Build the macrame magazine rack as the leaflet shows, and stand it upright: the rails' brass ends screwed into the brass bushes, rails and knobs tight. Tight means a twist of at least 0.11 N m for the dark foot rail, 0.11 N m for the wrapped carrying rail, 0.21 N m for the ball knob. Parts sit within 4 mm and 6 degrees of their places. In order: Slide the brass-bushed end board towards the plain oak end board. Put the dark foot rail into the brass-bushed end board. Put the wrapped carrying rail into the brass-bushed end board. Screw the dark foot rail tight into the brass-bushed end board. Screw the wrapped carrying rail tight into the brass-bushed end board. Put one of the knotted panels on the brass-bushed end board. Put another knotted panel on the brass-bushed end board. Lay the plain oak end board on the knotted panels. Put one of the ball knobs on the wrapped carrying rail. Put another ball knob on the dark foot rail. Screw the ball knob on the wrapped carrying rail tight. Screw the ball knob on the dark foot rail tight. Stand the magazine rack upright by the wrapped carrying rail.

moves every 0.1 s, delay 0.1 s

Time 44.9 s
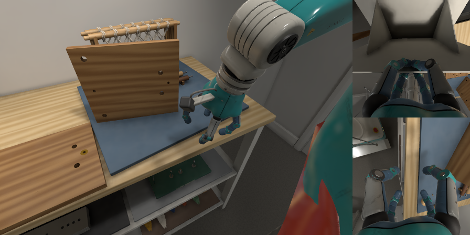C542 R516567320477596518523487596066t500460623i539500623m500539623r460500623e592496336 L372507178505600501415504553002t500508621i508500622m500493622r493500622e410438118 E454542

Li473491479m499528477r525491480
Li473491479m499528477r526492479
R501498499 L501498498i473491479m499528477r526491479
Li473491478m499528476r525491480
L500498500i473491479m499528477r526491479
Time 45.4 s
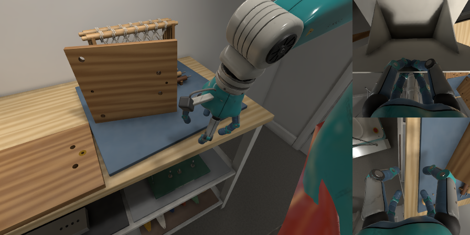C542 R515567320477596518523487596066t500460623i539500623m500539623r460500623e593496336 L372507177505600501415504553002t500509621i508500622m500493622r493500622e410437118 E454542

Li473491479m499528477r526492479
Li473491479m499528477r525491480
Li473491479m499528477r525491480
Li473491479m499528477r526492479 B500500499
Li473491479m499528477r526492479 B501500494
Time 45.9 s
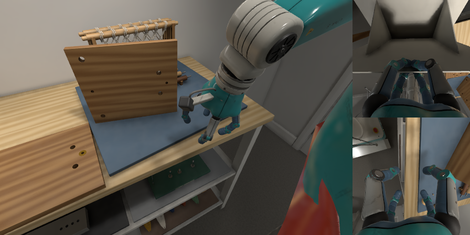C542 R515567320477596518523487596066t500460623i539500623m500539623r460500623e593496336 L372507177505600501415504553002t500509621i508500622m500493622r493500622e410437118 E454542

Li473491478m499528476r525491480 B499500484
Li473491479m499528477r526492479 B499500472
R503498498 Li473491479m499528477r526492479 B500499462
L501498501i473491479m499528477r525491480 B502497453
Li473491479m499528477r526492479 B504497443
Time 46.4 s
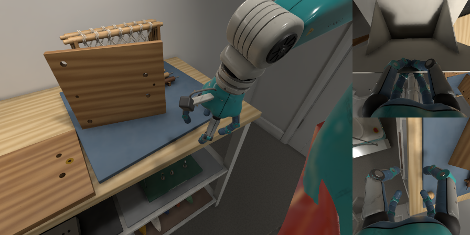C542 R516567320477596518523487596066t500460623i539500623m500539623r460500623e590496337 L372507177505600501415504553002t500509621i508500622m500493622r493500622e411438117 E454542

R500500501 L499498503i473491479m499528477r526492479 B505497436
Li473491479m499528477r526491479 B506496431
Li473491479m499528477r525491480 B507494429
Li473491479m499528477r526491479 B507492429
Li473491479m499528477r526492479 B506491427
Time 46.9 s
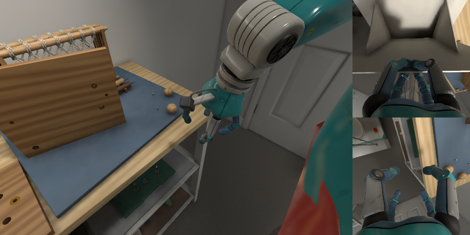C542 R516567320477596518523487596066t500460623i539500623m500539623r460500623e590496338 L372507178505600501415504553002t500509621i508500622m500493622r493500622e413438115 E454542

Li473491479m499528477r526492479 B506489429
Li473491478m499528476r525491480 B507487433
Li473491479m499528477r525491480 B507485438
Li473491479m499528477r525491480 B506484442
Li473491479m499528477r526492479 B506483448
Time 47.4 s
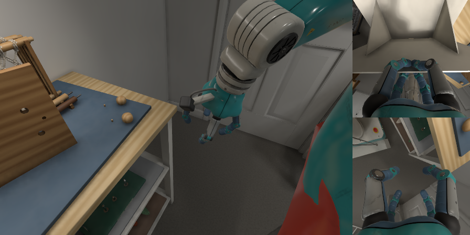C542 R516567320478596518523487596066t500460623i539500623m500539623r460500623e590496337 L372507178505600501415504553002t500509621i508500622m500493622r493500622e412438115 E454542

Li473491478m499528476r525491480 B506481457
L501498500i473491478m499528476r525491480 B506479465
L501498500i473491479m499528477r525491480 B506478472
R500499500 Li473491479m499528477r526492479 B505478485
L501498498i473491479m499528477r525491481
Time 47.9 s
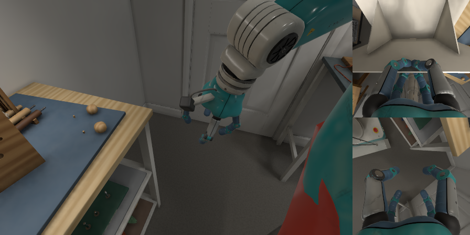C542 R516567320478596518523487596066t500460623i539500623m500539623r460500623e593496336 L372507178505600501415504553002t500508621i508500622m500493622r493500622e410438117 E454542

Li473491478m499528476r525491480
Li473491479m499528477r526492479
Li473491479m499528477r526492479
Li473491479m499528477r525491480
Li473491479m499528477r525491480
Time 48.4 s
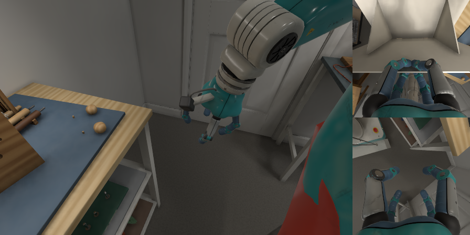C542 R516567320478596518523487596066t500460623i539500623m500539623r460500623e593496336 L372507178505600501415504553002t500508621i508500622m500493622r493500622e410437118 E454542

Li473491479m499528477r526491479
Li473491479m499528477r526492479
R500499500 Li473491479m499528477r526491480
Li473491479m499528477r525491480
Li473491479m499528477r525491480 B500500500 E503500
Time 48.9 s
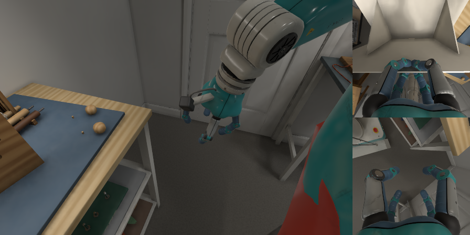C542 R516567320478596518523487596066t500460623i539500623m500539623r460500623e593496336 L372507178505600501415504553002t500508621i508500622m500493622r493500622e410437118 E454542

Li473491479m499528476r526491479 E518497
Li473491479m499528477r526492479 E542493
R499499500 L501498498i473491479m499528476r525491480 E572488
L500498498i473491479m499528477r525491480 E601484
Li473491479m499528477r526492479 E626480
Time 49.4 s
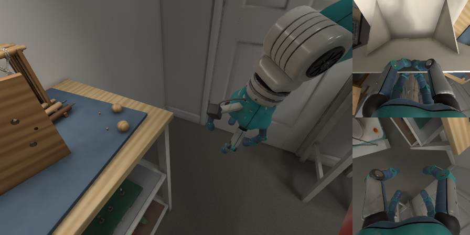C540 R533568315482596522542487590066t500460623i539500623m500539623r460500623e612497315 L365508203505600500428504569002t500508621i508500622m500493622r493500622e390438137 E465540

R500498499500499500500 L501498498i473491479m499528477r525491480 E646477
Li473491479m499528477r525491480 E658475
R501499499500500500500 Li473491479m499528477r526492479 E665474
L501498500r525500479 E663474
L501498500m500527477r525500480 E655476
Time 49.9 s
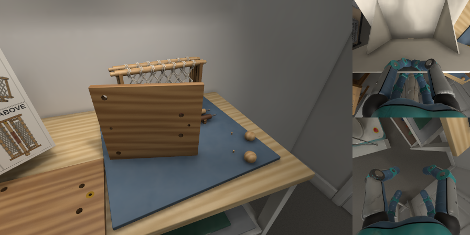C533 R586571262503596528594487531066t500460623i539500623m500539623r460500623e640500205 L389511308504600496500504600002t500508621i508500622m500493622r493500622e358440245 E512533

L501497500r525500479 E639478
Lr524500480 E618481
R500499499 L501498500 E591486
R499499498 E560491
L500498500
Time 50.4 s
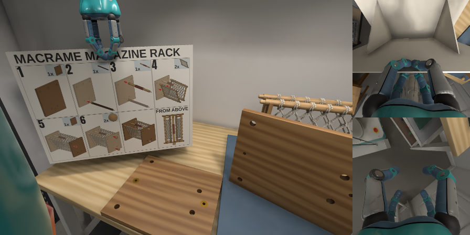C527 R589573200521596520593487465066t500460623i539500623m500539623r460500623e594502121 L465513359500600495563504577002t500508621i508500622m500493622r493500622e401443330 E551527

hold
R500499500500501500500
Lr524500479
Lm500526477r524500480
Lr524500479
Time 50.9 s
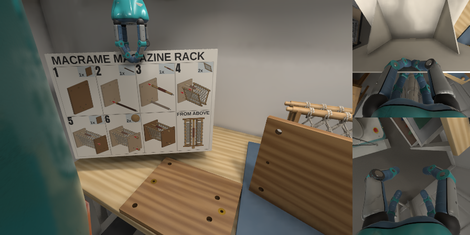C526 R586573193522596518590487458066t500460623i539500623m500539623r460500623e586502114 L475514361500600495569504573002t500508621i508500622m500493622r493500621e409444337 E555526

Lr524500480
L502498502500501500500
L505499505499504500500m500527477
L509500509499507501500r525500479
L512500513499509501500
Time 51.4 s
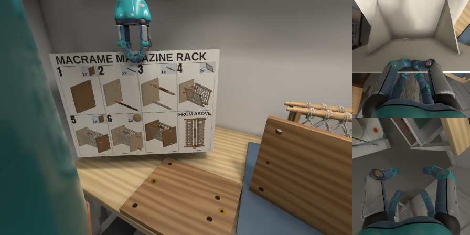C526 R586573193522596518590487458066t500460623i539500623m500539623r460500623e586503114 L476514363499600493572505570002t500508621i508500622m500493622r493500621e410445338 E555526

L514501515499511501500r524500481
L516501517498512501500i473491479m499528477r526491480
L518501519498513501500i473491479m499528477r526492479
L519502520498514501500i473491479m499528477r525491480
L520502521498515501500i473491479m499528477r525491480
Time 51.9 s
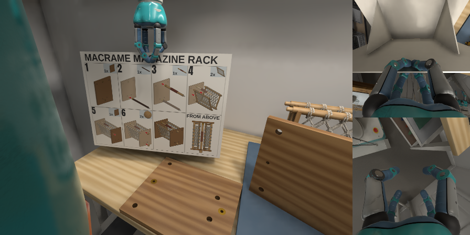C526 R586573193522596518590487458066t500460623i539500623m500539623r460500623e586502114 L485516372496599490585509552002t500508621i508500622m500493622r493500621e419455347 E555526

L520502521498515502500i473491479m499528477r526492479
L519502520498514502500i473491479m499528477r526491480
L519502520498514501500i473491479m499528477r525491481
L518504519498513501500i473491479m499528477r526491480
L516507516498512501500i473491479m499528477r526492479
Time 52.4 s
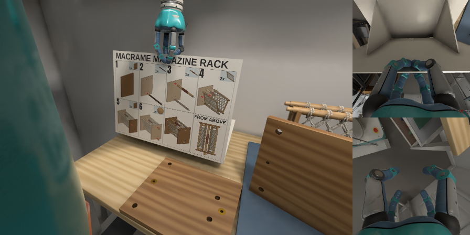C526 R586573193522596518590487458066t500460623i539500623m500539623r460500623e586502114 L496518383490599487595513527002t500508621i508500622m500493622r493500622e436466355 E555526

L511512511499509501500i473491479m499528477r525491481
L505516505i473491479m499528477r525491480
L501515502i473491479m499528477r525491480
L499512500i473491479m499528477r525491480
L500508502i473491479m499528477r526492480
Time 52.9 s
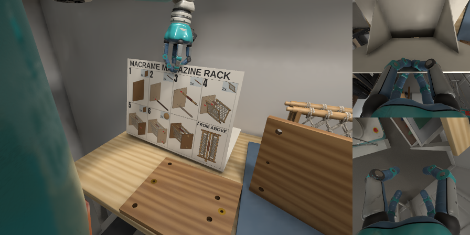C526 R586573193522596518590487458066t500460623i539500623m500539623r460500623e586502114 L500526388487598487597515516002t500508621i508500622m500493622r493500622e445472356 E555526

L503504505i473491479m499528477r526491480
L506502510501501499500i473491479m499528477r524491481
L509503513i473491479m499528477r524491481
L510505516502500499500i473491479m499528477r524491481
L512507518i473491479m499528477r524491481
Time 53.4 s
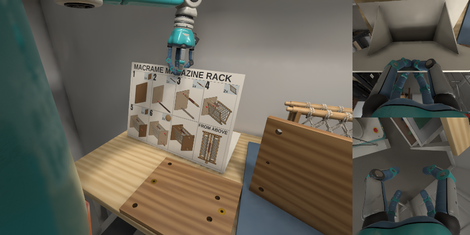C526 R586573193522596518590487458066t500460623i539500623m500539623r460500623e586503114 L503529393488598487598514516003t500509621i508500622m500493622r493500621e450474357 E555526

L512508519502500499500i473491478m499528476r524491481
L512509518i472491478m499528477r524491481
L510509516503500498500i472491478m499528477r524491481
L509508514i472491478m499528477r524491482
L507507511t500484489i471491477m499528477r524491481
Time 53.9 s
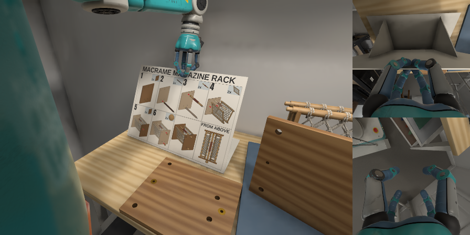C526 R586573193522596518590487458066t500460623i539500623m500539623r460500623e586503114 L509533402489599489598513517004t500511622i510500623m500493622r493500621e463477356 E555526

L506506509502501499500i471491477m499528477r524492482
L504505507i471491477m499528477r524492482
Li470491476m499528477r524492482
Li470492476m499528477r524492482
Lt500482488i470492476m499527477r524492482
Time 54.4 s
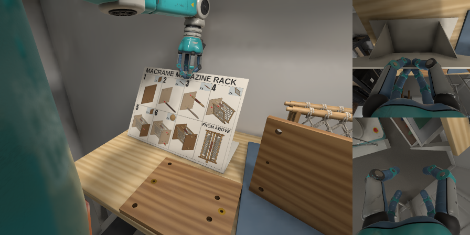C526 R586573193522596518590487458066t500460623i539500623m500539623r460500623e586503114 L511535405489599489598513517005t500511623i510500624m500493622r493500621e472478354 E555526

Li470492476m499527477r524492482
L500498500500500500500i470492476m499527478r524492482
Li470492476m499527478r524492483
L500499501i470492476m499527478r524492483
Li470492475m499527478r524492482
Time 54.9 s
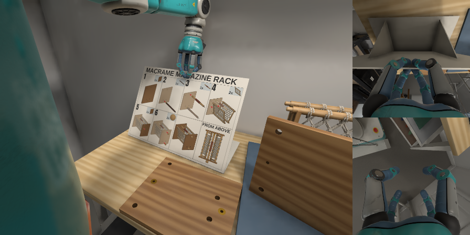C526 R586573193522596518590487458066t500460623i539500623m500539623r460500623e586503114 L511534405488598487597514517005t500511622i510500624m500493621r493500621e474478354 E555526

Li470492475m499527478r524492482
L499498500500500500500i470492475m499527478r523492483
Li470492475m499527478r523492483
Li470492475m499527478r523492483
Li470492475r523492483
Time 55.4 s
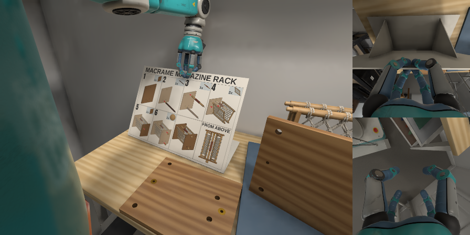C526 R586573193522596518590487458066t500460623i539500623m500539623r460500623e586502114 L511534405487598486597515517004t500511622i510500623m500493621r493500621e474477354 E555526

L499498500500500500500i470492475m499527479r523492483
Li470492475m499527479r523492483
Li470492475m499527479r523492483
Lm500526479
Rt500502500i498500500m500498500r502500500 Lt500484490i471500477m500524482r521500485
Rt500510500i490500500m500490500r510500500 L501502502503500498500t500492496i486500492m500511493r509500495
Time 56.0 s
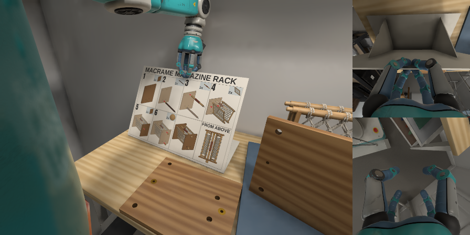C526 R586573193522596518590487458066t500460623i539500623m500539623r460500623e586502114 L511534404486598485597516517004t500510622i509500623m500493622r493500621e475477353 E555526

Rt500506498i491500498m500491498r509500498 L502504504506501496500t500501500i501500500m500499500r499500500
Rt500502500i499500500m500499500r501500500 L501504503t500502500i502500500m500497500r497500500
Rt500504500i496500500m500496500r505500500 Lt500502499i502500499m500496500r496500500
Rt500511497i485500496m500485496r515500496 L499501500501500499500t500503499i503500499m500496500r496500500
Rt500501500i499500500m500499500r501500500 Lt500510500i512500499m500488501r488500501
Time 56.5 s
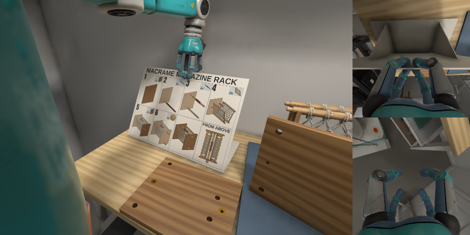C526 R586573193522596518590487458052t500467623i533500623m500533623r466500623e586502114 L512535406490599490598512517010t500513622i512500624m500490621r491500621e471478354 E555526

Rt500504499i494500498m500494498r506500498 L499499499t500521500i522500499m500481501r481500501
Rt500498502i504500502m500504502r497500502 Li522500498m500483501r483500501
Lt500514500i518500498m500489501
Lt500501501i504500501
Lt500497501i497500502
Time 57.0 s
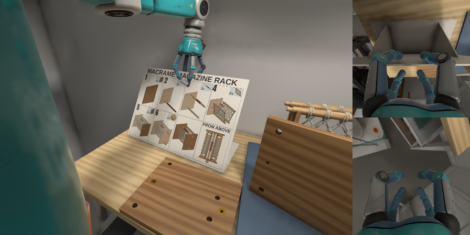C526 R586573193522596518590487458042t500472623i527500623m500527623r473500623e586502114 L511536406490599491598511517049t500535622i535500622m500472623r472500623e470478355 E555526

Lt500495500
Li496500500m500499500
R500498499 L499498500t500499500
R508496499501506500500
R519493498502515501500 L500497499i499500500
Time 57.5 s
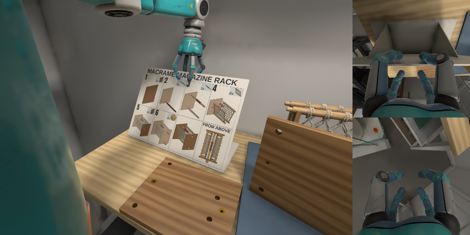C526 R586573193522596518590487458043t500471623i528500623m500528623r472500623e586502114 L511536406490599491598511517048t500531623i532500623m500470623r470500623e470478355 E555526

R530490497502523502500 L500492499
R537487495503528502500 L499486499
R544484491505532501500 L496480496
R550481487506534501500 L493475490
R550479483506533501500 L488474481501500500500
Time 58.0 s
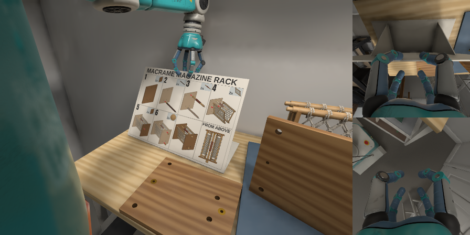C526 R603568190526596513563493423043t500471623i528500623m500528623r472500623e587498113 L511531405490599491598511517049t500531623i531500623m500469623r470500623e468476355 E555526

R547477480506532500500 L482477472t500499500
R540477480506528500500 L480484467504500498500
R533478481506523500500 L480492466509500495500
R527479482505520499500 L481497465512500494500
R522481484504517499500 L482499465513500493500
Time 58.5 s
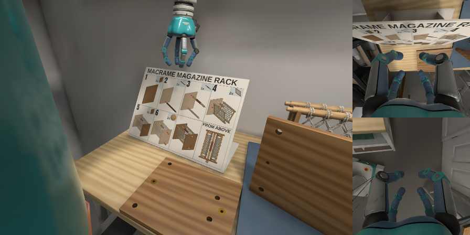C526 R627557180530595508513505401043t500471623i528500623m500528623r472500623e587488109 L503521391494600499598506518048t500530623i531500623m500469623r470500623e442469356 E555526

R516484488504513500500 L484501465514500493500
R509491493 L485501468513500493500
L486501472511501494500
L489501477509501495500
L492501483507500496500
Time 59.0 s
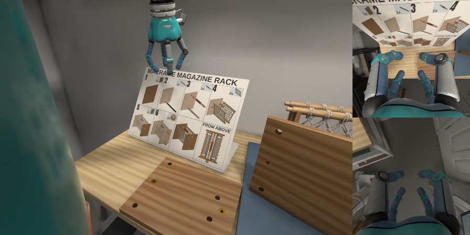C526 R635550175532594508494510401043t500471623i528500623m500528623r472500623e586483108 L494522375506597524598490517048t500530623i531500623m500469623r470500623e420458348 E555526

L496500491
hold
hold
hold
B500500501
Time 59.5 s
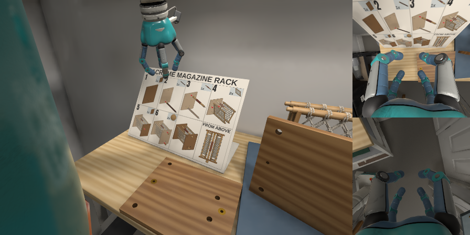C526 R635551175532594508495510401043t500471623i528500623m500528623r472500623e586483108 L492522370510595530597485516048t500530623i531500623m500469623r470500623e416454345 E555526

B500500507
B500500517
B499500530
R499498500 L497499499 B499501541
R499498501 B499502550
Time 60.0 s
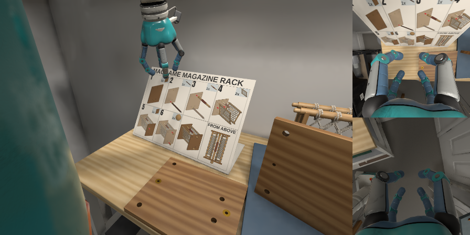C526 R635551175532594508495510401043t500471623i528500623m500528623r472500623e586483108 L492522370510595529598485516048t500530623i531500623m500469623r470500623e416454345 E555526

L499499501 B499503558
B498504565
R500499500 B498505572
B498507577
B498509580
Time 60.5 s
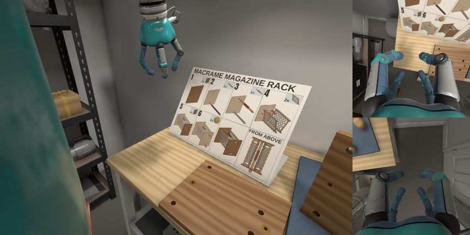C526 R635551176532594508495510401043t500471623i528500623m500528623r472500623e587484108 L492522370510595529598485516048t500530623i531500623m500469623r470500623e416454345 E555526

R500499501 L499500501 B498510581
R500499500 B498511582
B498514578
B497516573
B497518569
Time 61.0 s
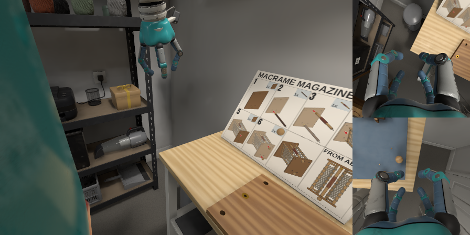C526 R635551176532594508495510401043t500471623i528500623m500528623r472500623e587484108 L491522370510595529598485516048t500530623i531500623m500469623r470500623e416454345 E555526

L500498499 B498520566
B499522558
R500499500 B499524549
B500525542
R499499498 L500498499 B502526534
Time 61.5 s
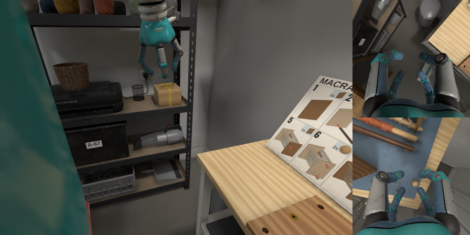C526 R635550176532594507495510401043t500471623i528500623m500528623r472500623e587484108 L492522370510595529598485516048t500530623i531500623m500469623r470500623e416454345 E555526

B503527523
hold
R500499499 L501499500
R498498498
R498498498
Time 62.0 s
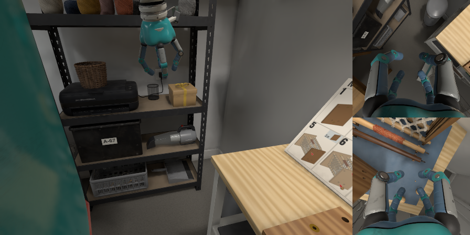C526 R635551176532594507495510401043t500471623i528500623m500528623r472500623e586484108 L492522371510595529598485516048t500530623i531500623m500469623r470500623e416454345 E555526

L500499500
R500499500500501500500
hold
hold
hold
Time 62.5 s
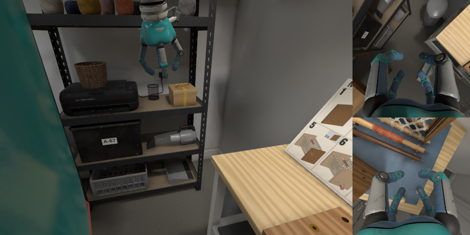C526 R635550175532594507494510401043t500471623i528500623m500528623r472500623e586483108 L492522371510595529598485516048t500530623i531500623m500469623r470500623e416454345 E555526

hold
B500500500 E496500
E480502
E453505
R499499498 L501499499 E420509
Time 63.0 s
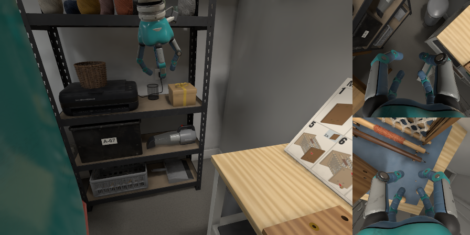C526 R636550179532594508496510401043t500471623i528500623m500528623r472500623e589483110 L489522370509595530597485519048t500530623i531500623m500469623r470500623e414454343 E554526

R501500498 E389512
L501499501 E367515
R498498499 E354517
L498498497 E352517
R500499502 L499499498 E361516
